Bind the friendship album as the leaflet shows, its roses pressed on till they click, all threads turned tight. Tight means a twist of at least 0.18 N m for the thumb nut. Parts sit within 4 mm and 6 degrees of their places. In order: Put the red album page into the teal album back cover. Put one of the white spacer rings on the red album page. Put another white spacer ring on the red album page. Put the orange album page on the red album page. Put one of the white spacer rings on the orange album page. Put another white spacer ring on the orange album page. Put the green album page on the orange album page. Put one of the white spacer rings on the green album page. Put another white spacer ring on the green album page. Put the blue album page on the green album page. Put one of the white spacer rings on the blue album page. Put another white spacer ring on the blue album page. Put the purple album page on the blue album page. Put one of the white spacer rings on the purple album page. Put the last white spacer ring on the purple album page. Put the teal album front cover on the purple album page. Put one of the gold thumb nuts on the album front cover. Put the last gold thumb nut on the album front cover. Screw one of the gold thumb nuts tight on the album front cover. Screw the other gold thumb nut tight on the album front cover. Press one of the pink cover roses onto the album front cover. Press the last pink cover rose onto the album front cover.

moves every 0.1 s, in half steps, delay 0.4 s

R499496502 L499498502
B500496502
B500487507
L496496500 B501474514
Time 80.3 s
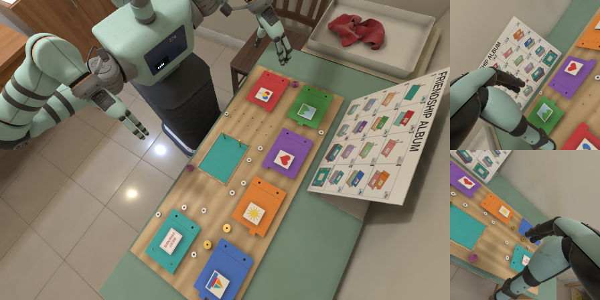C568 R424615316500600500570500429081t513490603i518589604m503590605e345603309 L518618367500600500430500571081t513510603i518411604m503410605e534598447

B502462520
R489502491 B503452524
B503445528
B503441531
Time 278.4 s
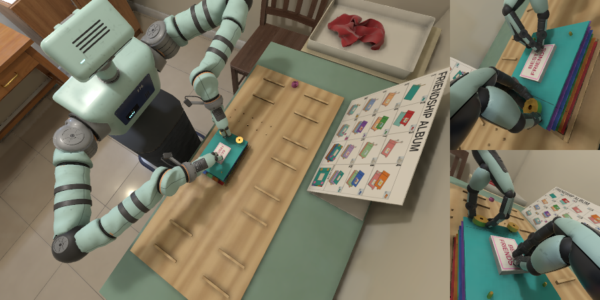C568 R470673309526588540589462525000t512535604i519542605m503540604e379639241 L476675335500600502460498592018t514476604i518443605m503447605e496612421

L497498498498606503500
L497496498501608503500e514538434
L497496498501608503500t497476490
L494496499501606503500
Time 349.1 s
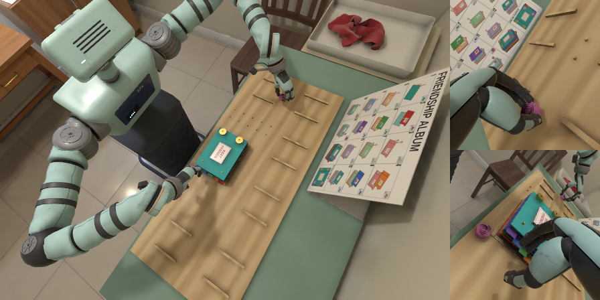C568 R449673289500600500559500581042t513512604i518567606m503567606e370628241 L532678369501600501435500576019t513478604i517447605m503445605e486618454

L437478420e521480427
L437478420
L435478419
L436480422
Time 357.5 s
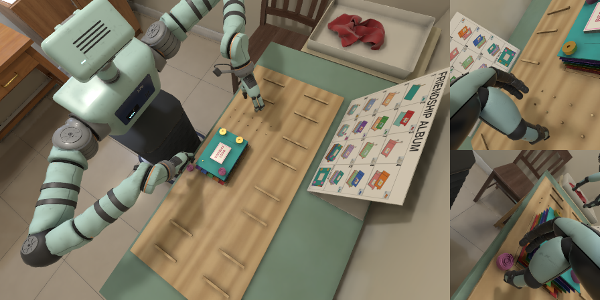C568 R440678304500600500559500581042t513512604i518567606m503567606e370628240 L503664357500600500443500582057t513496604i518426605m503426605e486611450

R499522502
R497512501
R497504501
hold
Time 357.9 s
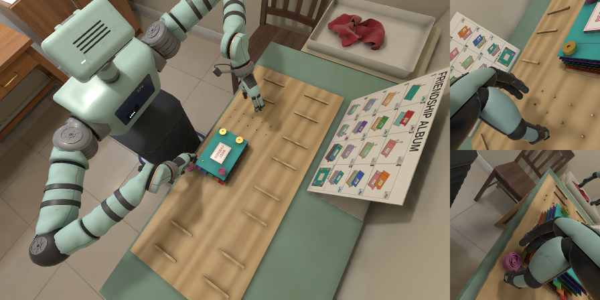C568 R441685306500600500559500581042t513512604i518567606m503567606e372631240 L503664357500600500443500582057t513496604i518426605m503426605e486611450

hold
Rt500503500i500497500m500496500
Rt500505500i500495500m500494500
Ri500495500
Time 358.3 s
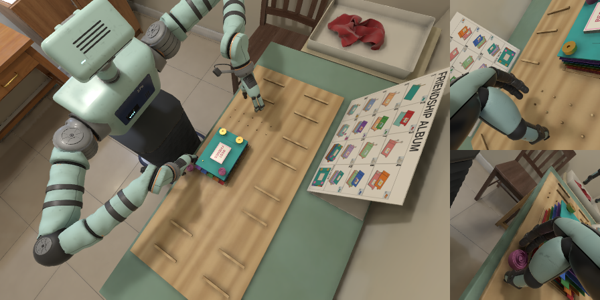C568 R441688306500600500559500581042t513512604i518567606m503567606e372634240 L503664357500600500443500582057t513496604i518426605m503426605e486611450

Rt500504500i500494500m500494500
Rt500504500i500494500m500494500
Rt500504500i500494500m500494500
Rt500504500i500494500m500494500
Rt500504500i500494500m500494500
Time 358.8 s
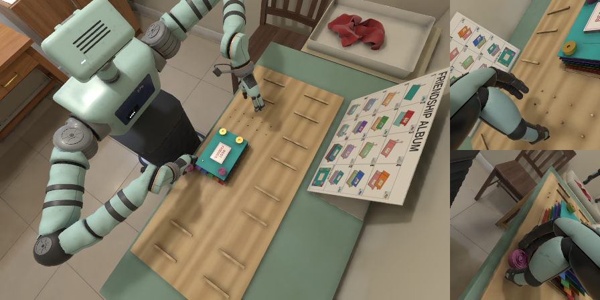C568 R441688306500600500559500581033t513516604i518562606m503561606e372634240 L503664357500600500443500582057t513496604i518426605m503426605e486611450

Rt500499500i500494500m500499499
Rt500506499i499496499m500497499
Rt501517495i499491496m500494497
Rt502527491i499486494m501491496
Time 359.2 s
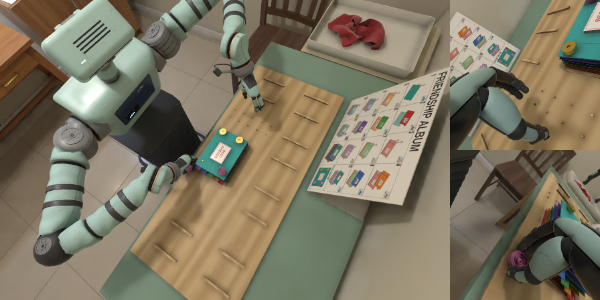C568 R441688306500600500559500581024t513519605i518555606m503555606e372634240 L503664357500600500443500582057t513496604i518426605m503426605e486611450

Rt502525492
R499492502
R499484502500502500500i499486495
R497476501500516500500
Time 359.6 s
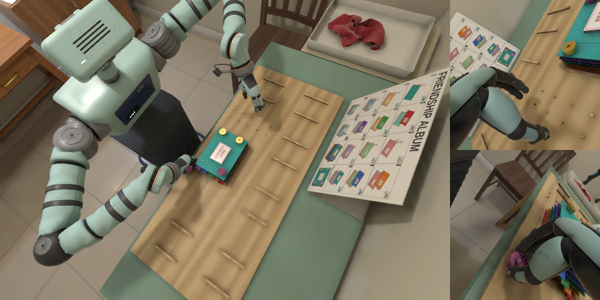C568 R441688305500600500559500581021t513520604i518553605m503554606e372634240 L503664357500600500443500582057t513496604i518426605m503426605e486611450

R497472501500530500500
R498470503500534500500t502525491i499485494m500490496
R499470502500536500500t503527490i499483493
R500470500500536500500
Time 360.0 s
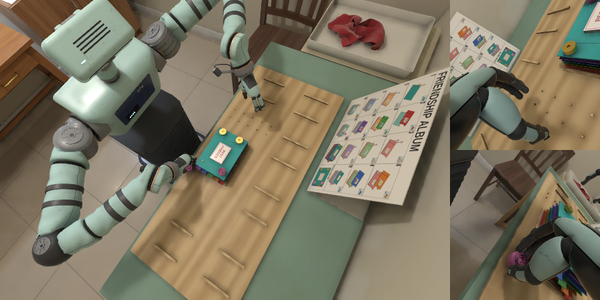C568 R441686306500600500561500579020t513521604i518553605m504554605e372633240 L503664357500600500443500582057t513496604i518426605m503426605e486611450

R499470502500536500500
R499470502501536498500
R502470501501536498500
R506472501500536500500
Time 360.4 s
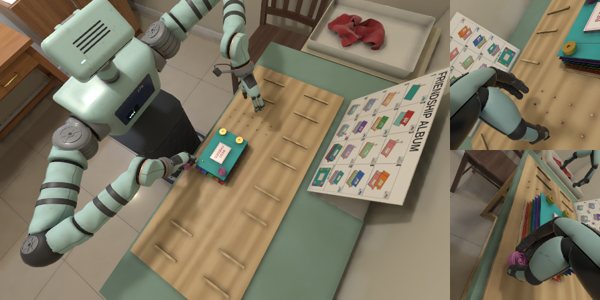C568 R441680306500600500580500560020t513521604i518553605m504554605e370628241 L503664357500600500443500582057t513496604i518426605m503426605e486611450

R513476501500536500500
R520484502500536500500
R524488502500536500500
R526490503500534500500e545484514
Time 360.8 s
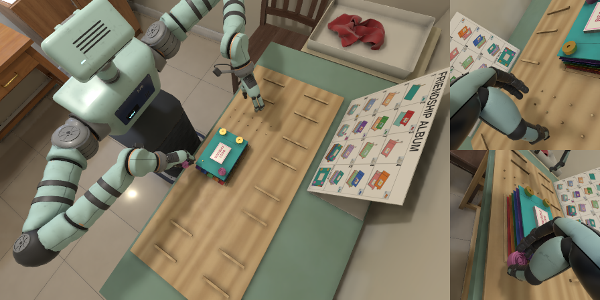C568 R442673306501600500594499535020t513521604i518553605m504554605e371623241 L503664357500600500443500582057t513496604i518426605m503426605e486611450

R524492502500534500500
R524492502498536499500
R524494502498536499500
R525494500500536500500
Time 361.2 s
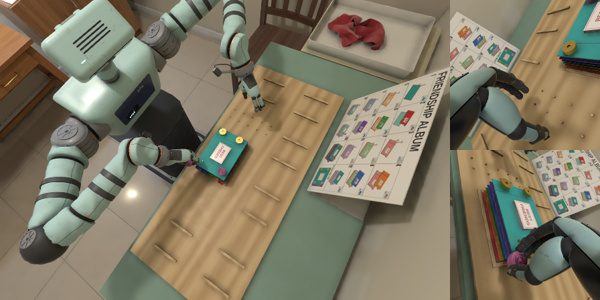C568 R447671306500600500600500508020t513521604i518553605m504554605e378620243 L503664357500600500443500582057t513496604i518426605m503426605e486611450

R521494500500536500500
R513496501498536499500
R509496500499534497500 L496496500
R503496502501520498500
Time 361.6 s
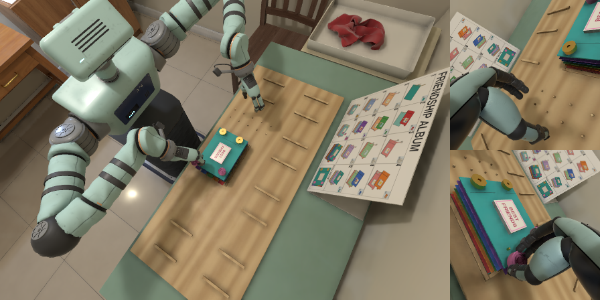C568 R453670306500600500598500481020t513521604i518553605m504554605e388616247 L503664357500600500443500582057t513496604i518426605m503426605e485611450

R499496502500506500500
hold
hold
R504504509
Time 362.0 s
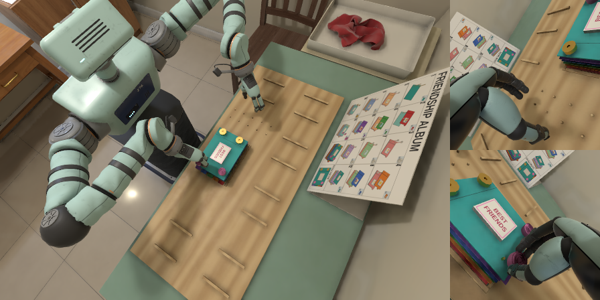C568 R456669306501600500590500457020t513521604i518553605m504554605e396611252 L503664357500600500443500582057t513496604i518426605m503426605e486611450

R509512517
R505512512
R498508503
R497508501
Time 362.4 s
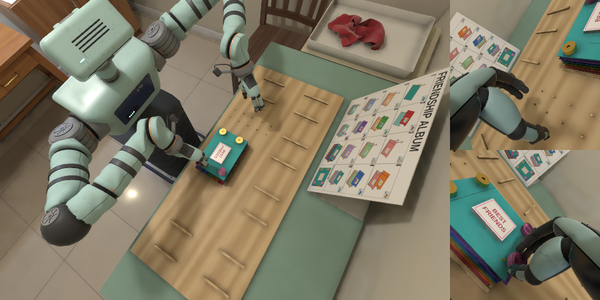C568 R456669306500600500590500456020t513521604i518553605m504554605e397611253 L503664357500600500443500582057t513496604i518426605m503426605e486611450

R497508501
R497506501
R497506501
R498508499
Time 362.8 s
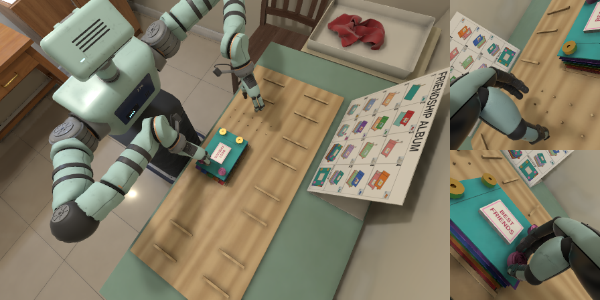C568 R458673308500600500590500456020t513521604i518553605m504554605e401613255 L503664357500600500443500582057t513496604i518426605m503426605e486611450

R498510499
R498512499
R498514499
hold
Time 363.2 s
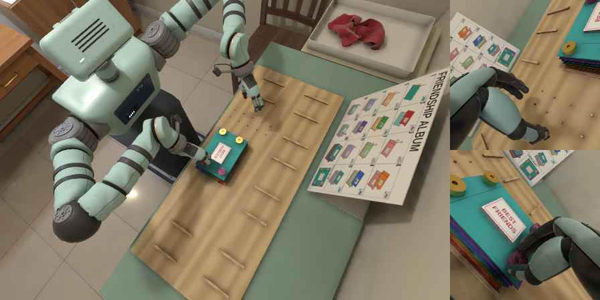C568 R458674308501600500590499456020t513521604i518552605m504554605e401613255 L503664357500600500443500582057t513496604i518426605m503426605e486611450

hold
hold
R496506500t501514496i499492497m500495498
R496500500t500501500i500500501m500499500
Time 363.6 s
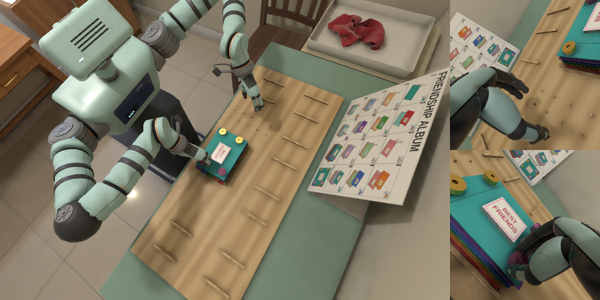C568 R458674308501600500590499456019t513521604i518552605m504553605e401614254 L503664357500600500443500582057t513496604i518426605m503426605e486611450

R496496500t500499500i500501500m500501500
R496494500t500499500i500501500m500502500
Rt500499500i500502500m500502500
R496492500t500498500i500502500m500503500
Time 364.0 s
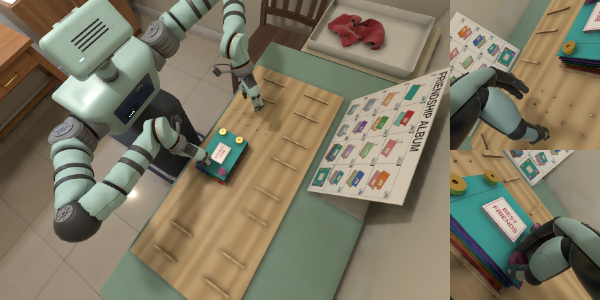C568 R458674308501600500590499456020t513520604i518552605m503554605e401614254 L503664357500600500443500582057t513496604i518426605m503426605e486611450

R495474497t500492500i500510500m500510500
R493452489t500494500i499512499m500509500
R484436468t500497500i499509500m500506500
R474432448t500501500i499502500
